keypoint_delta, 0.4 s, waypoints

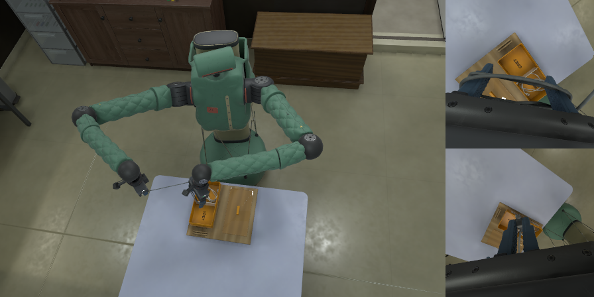R -527 1471 672, 1 100 1, -54 0 84, 11. L -305 1581 676, -28 95 -13, -50 -3 86, 87. Base. Camera 1889, -10 85 51, 99 11 0

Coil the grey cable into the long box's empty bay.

R522576430498499514498499485 L472514504556515530570509529 B500500499
